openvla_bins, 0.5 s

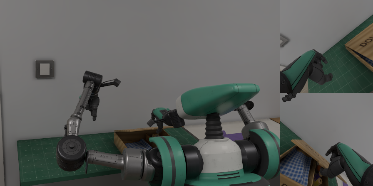R 73 149 1484, -14 64 76, -31 -75 58, 30, tips 15 16 124, 15 77 126, 6 43 74, -10 40 66, -21 39 60. L -204 99 1421, -2 95 30, 29 29 -91, 24, tips 15 -20 124, 15 -74 125, 6 -43 74, -10 -40 66, -22 -39 59. Base. Camera 1502, 8 -96 -28

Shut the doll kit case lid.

131 176 126 126 124 126 74 128 128 128 128 128 128 128 128 128 128 128 128 128 128 128 128 128 128 128 128 128 64 128 128 128 128 128 128 128 128 128 128 128 128 128 128 128 128 128 128
